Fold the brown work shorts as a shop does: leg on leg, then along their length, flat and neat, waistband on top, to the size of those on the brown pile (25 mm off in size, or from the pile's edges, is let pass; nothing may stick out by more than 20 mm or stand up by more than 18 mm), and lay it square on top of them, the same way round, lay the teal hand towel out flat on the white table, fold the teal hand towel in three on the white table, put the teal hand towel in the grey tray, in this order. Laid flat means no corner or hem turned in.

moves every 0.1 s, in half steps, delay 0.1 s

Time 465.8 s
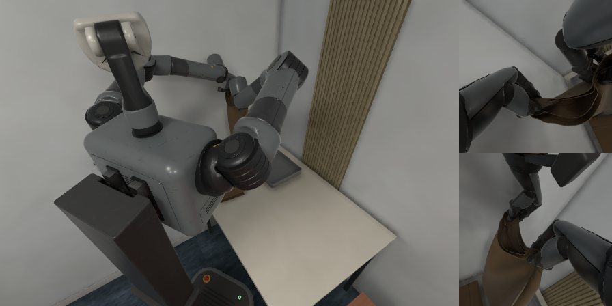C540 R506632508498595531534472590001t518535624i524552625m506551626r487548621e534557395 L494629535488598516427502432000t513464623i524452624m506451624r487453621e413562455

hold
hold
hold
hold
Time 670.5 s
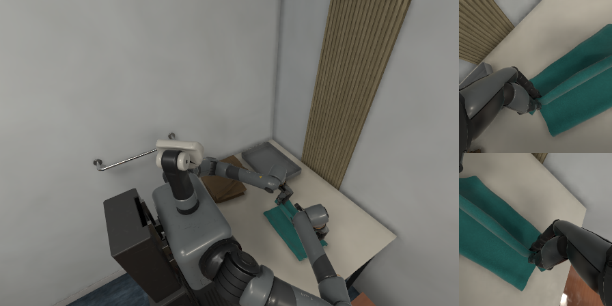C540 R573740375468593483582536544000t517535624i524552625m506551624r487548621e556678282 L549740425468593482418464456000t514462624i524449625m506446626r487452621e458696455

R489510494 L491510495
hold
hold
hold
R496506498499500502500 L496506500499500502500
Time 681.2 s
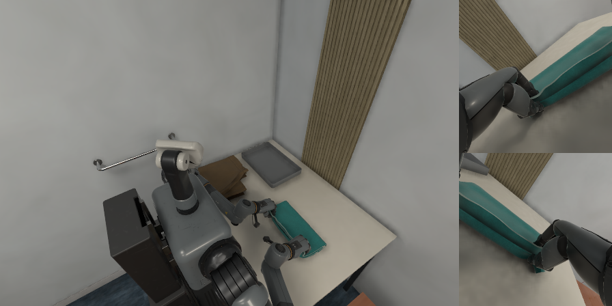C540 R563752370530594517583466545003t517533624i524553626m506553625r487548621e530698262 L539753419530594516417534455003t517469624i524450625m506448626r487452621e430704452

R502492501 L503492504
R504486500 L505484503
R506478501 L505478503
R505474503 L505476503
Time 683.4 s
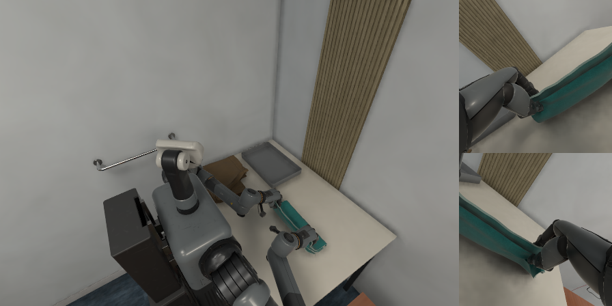C540 R571736374530594517583466545003t517533624i524552626m506553625r487548621e537694265 L547737423530594516417534455003t517468624i524450625m506448625r487452621e437700456

R526468514 L526468514
R528464515 L528468515
R528464515e524484515 L530464516
R530464516 L528464515499500502500
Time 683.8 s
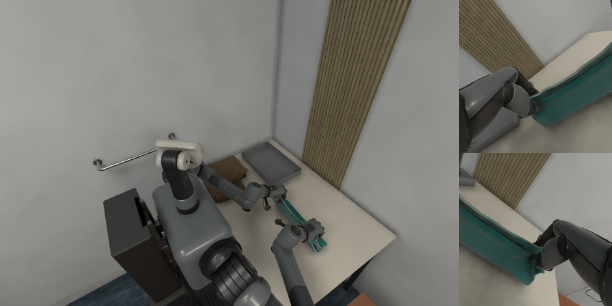C540 R577729377529594516583467545003t517533624i524552625m506553625r487548621e541691268 L553730426529595515417533456003t517468624i524450625m506448625r487453621e442698457

R530464516499500502500 L530462516e528482511
R530462516 L530462516499500502500e530480512
R530460516499500502500 L529460518
R531462514499500502500t505540480 L530462516499500502500
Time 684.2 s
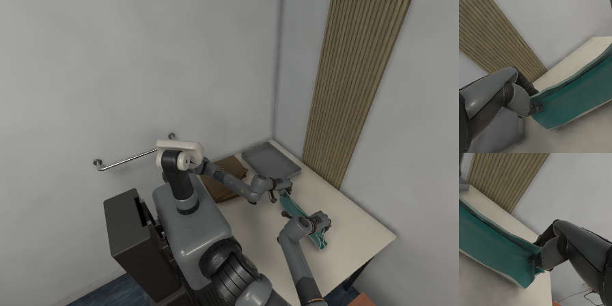C540 R584721381528595515583468545003t517533624i524552625m506553625r487548621e546689272 L559721430528595515416531455003t517468624i524450625m506448625r487453621e448694459

R531462514499500502500 L530462516
R530462516499500502500 L530462516499500502500
R530464516499500502500 L530464516
R530466516499500502500 L530468516499500502500
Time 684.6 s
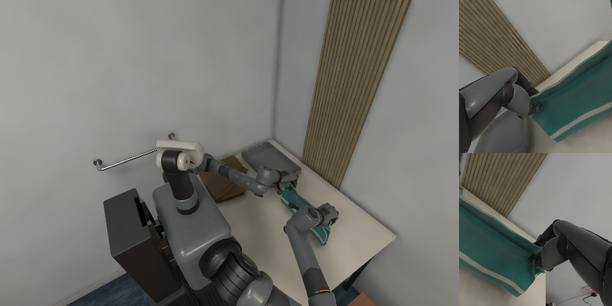C540 R590713385526595515584470545003t517533624i524552625m506553625r487548621e550686277 L565713433526596514416530455003t517468624i524450625m506448625r487453621e454691460

R528468515499500502500e519480519 L530468516499500502500
R527470513499500502500 L528470515499500502500
R526472512499500502500 L525472513499500502500
R525474513499500502500 L525474513499500502500
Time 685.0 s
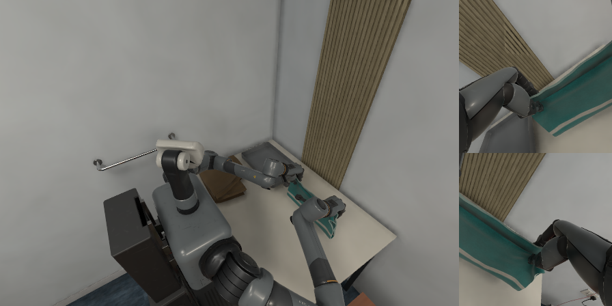C540 R596706388525596514584472546003t517533624i524552625m506553625r487548621e554682281 L572707436525596513415528455003t517468624i524450625m506448625r487453621e460687460

R523476512499500502500 L524476515
R521478511499500502500 L520480513499500502500
R519480511 L518482510
R515484506 L514484508
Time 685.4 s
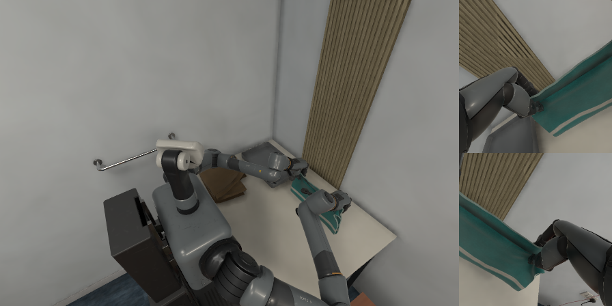C540 R601701391523596513585473546003t517533624i524552625m506553625r487548621e556680285 L577702439523597512415526454003t517468624i524450625m506448625r487453621e464685460

R507490504500500500500 L509490505e510488503
hold
R500500500
L498498499500500500500
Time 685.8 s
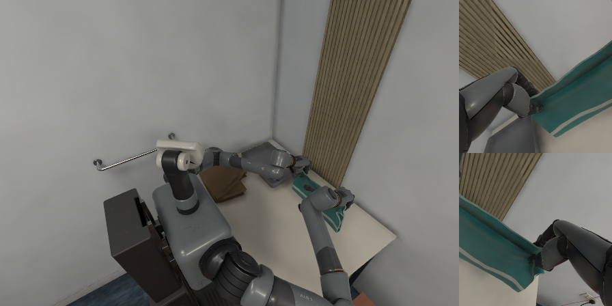C540 R603700391523596513585474546003t517533624i524552625m506553625r487548621e557680286 L578700440523597512415526454003t517468624i524450625m506448625r487453621e465683460

hold
hold
Le502512492
L500498500e503538474
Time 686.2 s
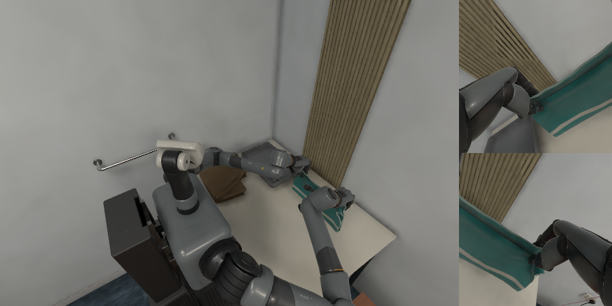C540 R603700391523596513585474546003t517533624i524552625m506553625r487548621e557680285 L578700440523597512415526454002t517468624i524450625m506448625r487453621e465684460

Le505560457
L500500500e507564449
L502498501e510560444
L502496501503500499500e511556438
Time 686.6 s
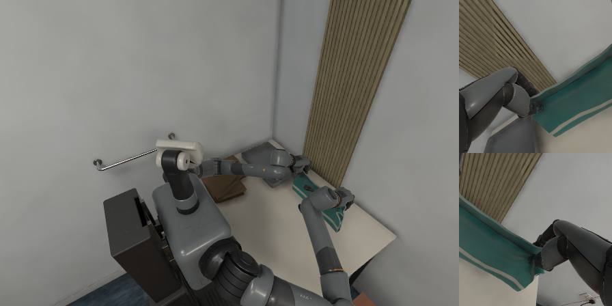C540 R603700391523596513585474546003t517533624i524552625m506553625r487548621e557680285 L578700440523597511415525454003t517468624i524450625m506448625r487453621e467697449

Le512552436
Le509534455
hold
hold
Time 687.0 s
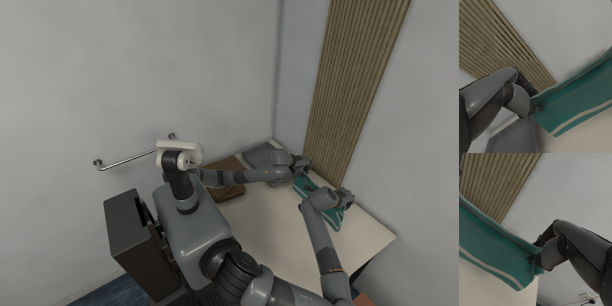C540 R603700391523596513585474546003t517533624i524552625m506553625r487548621e557680285 L578700440523597512415526454003t517468624i524450625m506448625r487453621e468704440

hold
hold
hold
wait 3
B501500502
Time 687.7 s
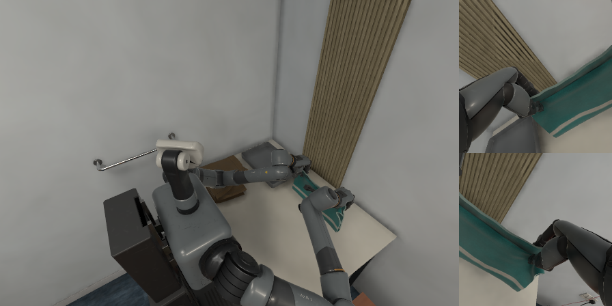C540 R603700391523596513585474546003t517533624i524552625m506553625r487548621e557680285 L578700440523597512415526454003t517468624i524450625m506448625r487453621e468704440

B506500511
B514500526
R502502505 L502502505 B523501542
R502504508497500501500 L501504510 B530502556
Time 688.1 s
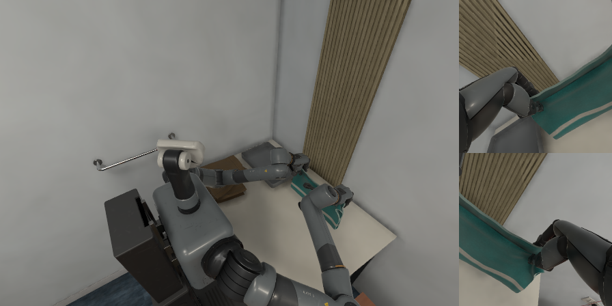C540 R603699400523596515583473550003t517533624i524552625m506553625r487548621e565680296 L576700447522597514417526451003t517468624i524450625m506448625r487453621e467704444

R501502507 L500504509 B536502565
R499500506 B539502568
B539502568
R498498499500498500500t505540480 B537502567
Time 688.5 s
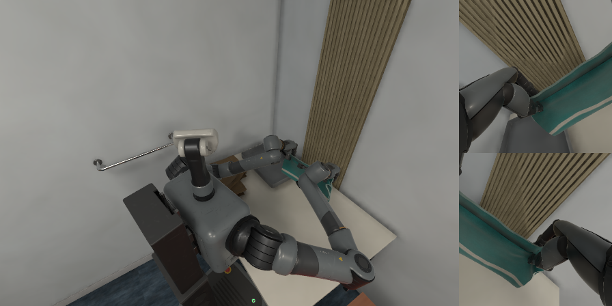C540 R602700440519597518572474565003t517533624i524552625m506553625r487548621e585680331 L566700481519597517428526435003t516468624i524450625m506448625r487453621e459704456

Rm500487493 B534502560
R499498497 B528502550
B520501536
B511501519
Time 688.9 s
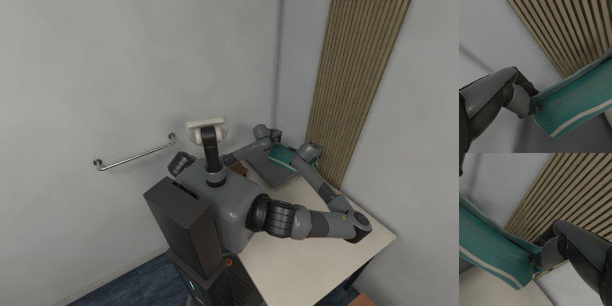C540 R594700473515597520559474577003t517533624i524552625m506552625r487548621e596680359 L552701508516597520441525424002t515468624i524450625m506448625r487453621e451704463

R500496491 L500494491
L502496492
hold
hold
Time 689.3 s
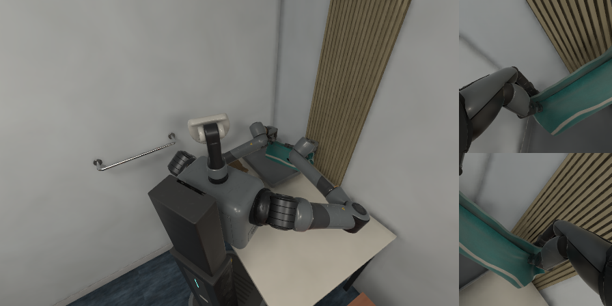C540 R593700476515597521557474578003t517533624i524552625m506552625r487548621e596679361 L550700509515597521442526423002t515468624i524450625m506448625r487453621e451704463

R501500503
hold
hold
hold
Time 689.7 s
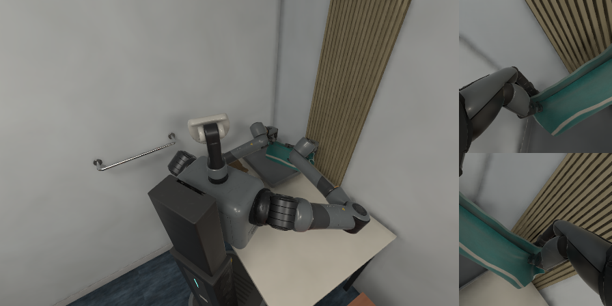C540 R593700476515597521557474578003t517533624i524552625m506552625r487548621e596679361 L550700510515597521442526423002t515468624i524450625m506448625r487453621e451704463

hold
hold
hold
hold
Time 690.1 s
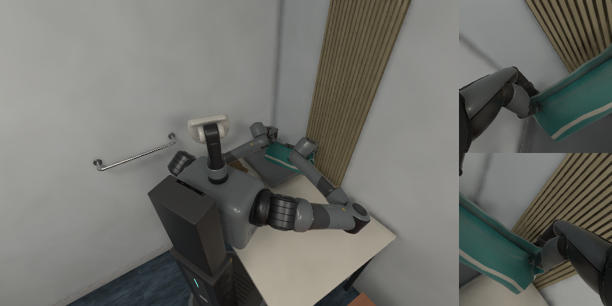C540 R593700476515597521557474578003t517533624i524552625m506552625r487548621e596679361 L550700510515597521442526423002t515468624i524450625m506448625r487453621e451704463

hold
hold
hold
hold
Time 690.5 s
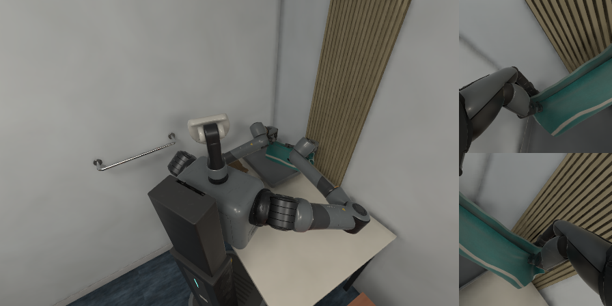C540 R593700476515597521557474578003t517533624i524552625m506552625r487548621e596679361 L550700510515597521442526423002t515468624i524450625m506448625r487453621e451704463

hold
hold
hold
hold
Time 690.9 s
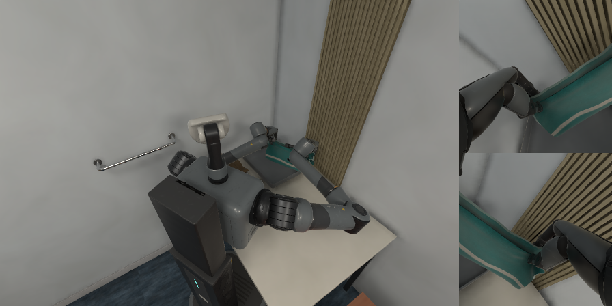C540 R593700476515597521557474578003t517533624i524552625m506552625r487548621e596679361 L550700510515597521442526423002t515468624i524450625m506448625r487453621e451704463

hold
hold
hold
hold
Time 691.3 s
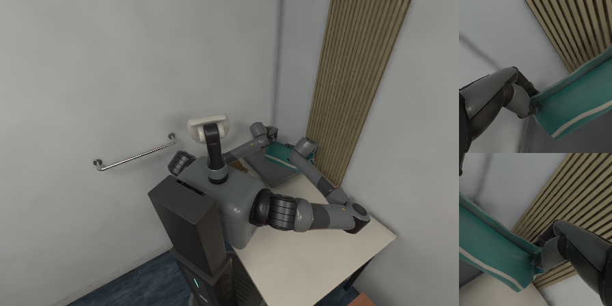C540 R593700476515597521557474578003t517533624i524552625m506552625r487548621e596679361 L550700510515597521442526423002t515468624i524450625m506448625r487453621e451704463

hold
R497500505500502500500 L500500509500502500500
R496500511500504500500 L501500519500504500500
R493500517500506500500 L502500526500506500500
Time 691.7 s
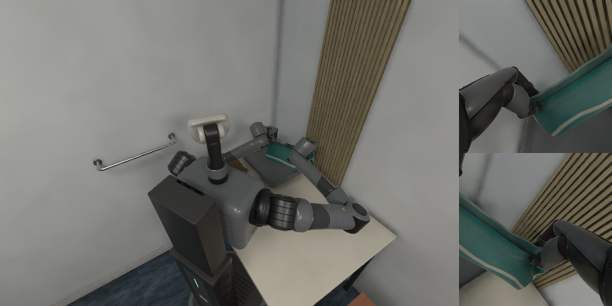C540 R593700477515597521558474577003t517533624i524552625m506552625r487548621e596680362 L550700511516597521441526423002t515468624i524450625m506448625r487453621e451704464

R491502520500508500500 L502502530500508500500
R490502522500510500500 L500502534500510500500
R489502524501510498500 L501502537500510500500
R488504526499510497500 L502504538501510498500
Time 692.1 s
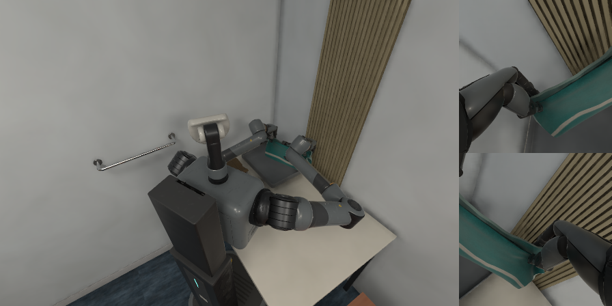C540 R591700481516597520563474573003t517533624i524552625m506552625r487548621e594681369 L551701518517597519436525427002t516468624i524450625m506448625r487453621e450702466

R490504527498512499500 L502504542501512498500
R486504529500512500500 L503504545500512500500
R486506531501512498500 L503504545500512500500
R486506529501512498500 L503506545500512500500
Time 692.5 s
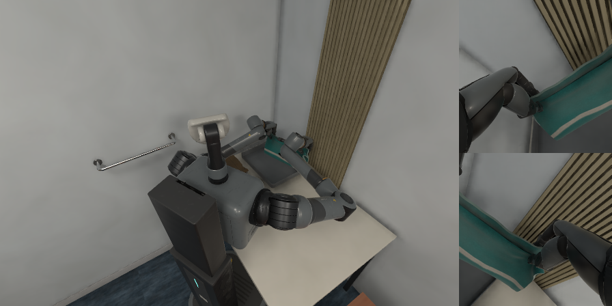C540 R589702487518597518569474567003t517533624i524552625m506552625r487548621e590682378 L552702527518597518430525433002t516468624i524450625m506448625r487453621e450698470

R485506528500514500500 L502506547501512498500
R484506530500514500500 L501506544501512498500
R486508531500512500500 L501506544500512500500
R486508529501512498500e479494539 L501508544500512500500
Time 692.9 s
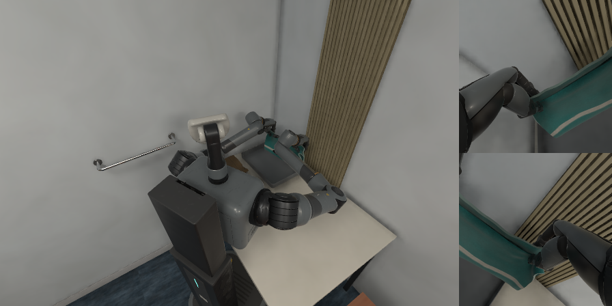C540 R586703494520597516576474560003t517533624i524552625m506553625r487548621e585683387 L552703537520597516424526440002t516468624i524450625m506448625r487453621e451694473

R485508528501512498500e477492538 L502508542501512498500
R486508526500512500500 L501508539501512498500
R487508525500510500500 L501508537502510501500
R488508523500510500500 L501508535502510501500
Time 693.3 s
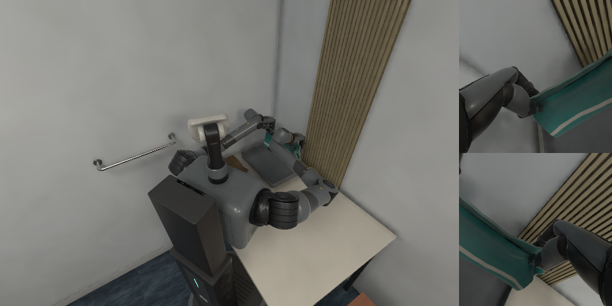C540 R583705500522597514581474553003t516533624i524552625m506553625r487548621e579682395 L553705546522597514419526447002t516468624i524450625m506448625r487453621e453689475

R489508521500508500500 L502508530500508500500
R490506518501506498500 L501506528500508500500m500514493
R492504511501506498500 L500506521
R494502506 L500502512501504498500
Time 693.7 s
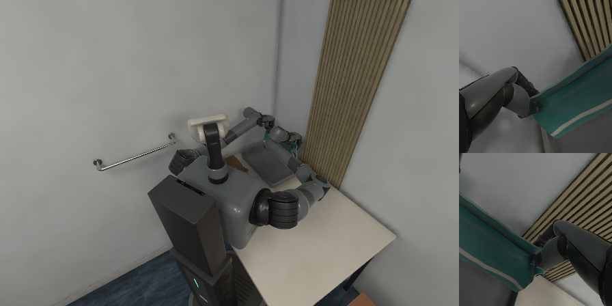C540 R580707504523597513584474548003t516533624i524552625m506553625r487548621e575681400 L553707552522597512416526452002t517468624i524450625m506449625r487453621e456685477

hold
hold
hold
hold
